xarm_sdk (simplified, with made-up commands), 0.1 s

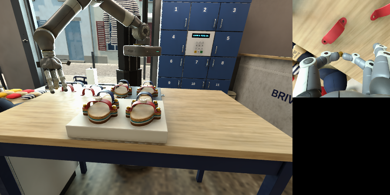R 28 -648 39, 14 -2 -99, 99 -10 14, 7, tips 0 -17 158, 30 102 173, 0 13 160, -30 102 173. Base. Camera 932 -823 284, -65 67 -36, 71 70 3
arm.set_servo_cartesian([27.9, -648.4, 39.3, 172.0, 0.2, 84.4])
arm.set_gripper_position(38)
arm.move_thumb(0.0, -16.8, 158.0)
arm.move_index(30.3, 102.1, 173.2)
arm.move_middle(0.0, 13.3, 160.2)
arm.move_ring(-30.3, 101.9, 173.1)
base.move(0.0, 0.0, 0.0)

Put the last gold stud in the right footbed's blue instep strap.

arm.set_servo_cartesian([42.9, -630.7, 66.1, 172.4, -0.1, 81.4])
arm.set_gripper_position(0)
arm.move_thumb(0.0, -11.7, 154.4)
arm.move_index(30.3, 98.1, 175.2)
arm.move_middle(0.0, 3.7, 154.5)
arm.move_ring(-30.3, 96.9, 175.1)
